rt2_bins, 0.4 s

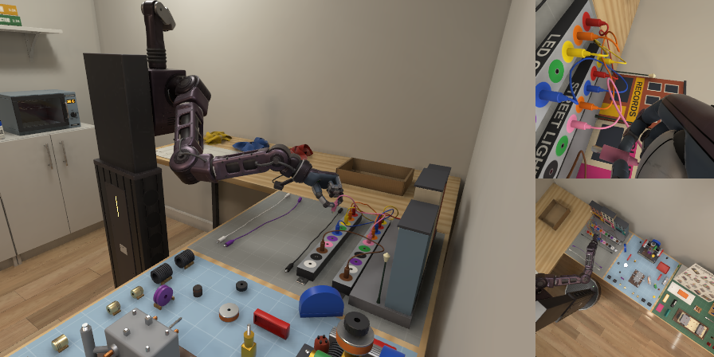R 53 -736 131, -21 -74 -64, 94 -32 7, 2, tips 14 28 91, 17 47 92, 5 37 53, -8 36 47, -18 35 43. Base. Camera -678 -1055 490, 75 56 -35, 61 -79 3

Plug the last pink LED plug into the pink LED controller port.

0 111 127 86 103 135 139 255 128 128 128 128 128 128 128 128 128 128 128 128 128 128 128 128 128 128
